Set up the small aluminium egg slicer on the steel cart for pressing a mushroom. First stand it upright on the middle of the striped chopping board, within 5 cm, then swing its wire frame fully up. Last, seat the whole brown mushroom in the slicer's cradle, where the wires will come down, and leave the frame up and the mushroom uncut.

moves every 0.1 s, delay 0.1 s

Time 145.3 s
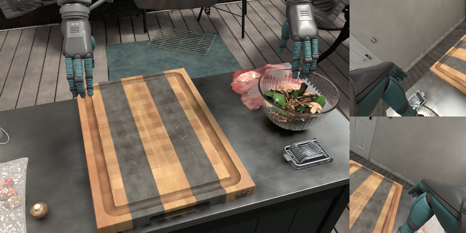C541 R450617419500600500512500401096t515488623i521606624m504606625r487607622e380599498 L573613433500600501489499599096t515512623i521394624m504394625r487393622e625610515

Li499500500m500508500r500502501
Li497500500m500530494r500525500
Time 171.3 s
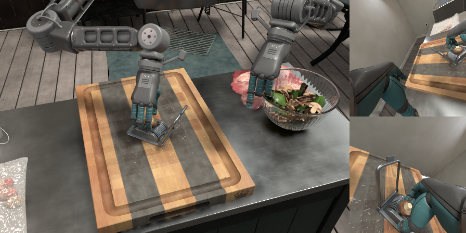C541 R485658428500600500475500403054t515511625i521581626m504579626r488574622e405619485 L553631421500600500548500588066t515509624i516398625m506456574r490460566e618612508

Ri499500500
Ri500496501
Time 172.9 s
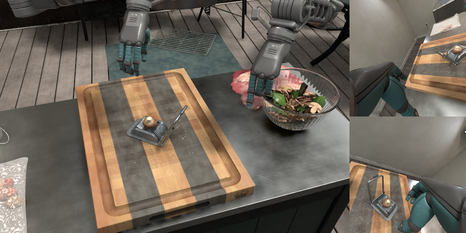C541 R478623445499600500475500403053t515513625i521581626m504581626r488582622e395592485 L553631421500600500548500588066t515509624i516398625m506456574r490460566e618612508

hold
hold
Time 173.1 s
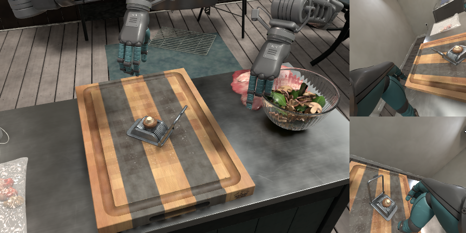C541 R478623445499600500475500403053t515513625i521581626m504581626r488582622e395593485 L553631421500600500548500588066t515509624i516398625m506456574r490460566e618612508

hold
hold
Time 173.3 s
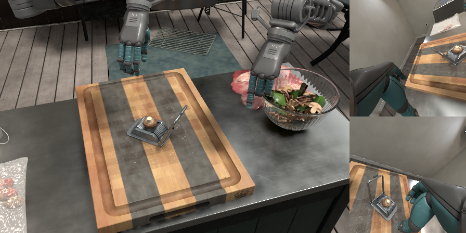C541 R478623445499600500475500403053t515513625i521581626m504581626r488582622e395593485 L553631421500600500548500588066t515509624i516398625m506456574r490460566e618612508

hold
hold
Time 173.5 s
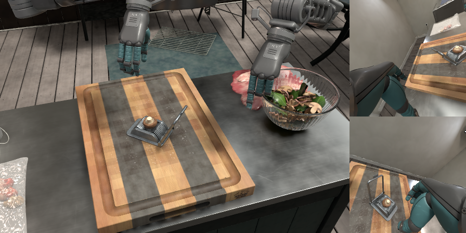C541 R478623445499600500475500403053t515513625i521581626m504581626r488582622e395593485 L553631421500600500548500588066t515509624i516398625m506456574r490460566e618612508

hold
hold
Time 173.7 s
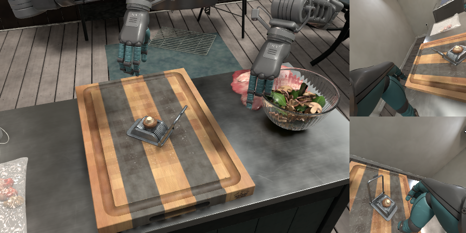C541 R478623445499600500475500403053t515513625i521581626m504581626r488582622e395593485 L553631421500600500548500588066t515509624i516398625m506456574r490460566e618612508

done
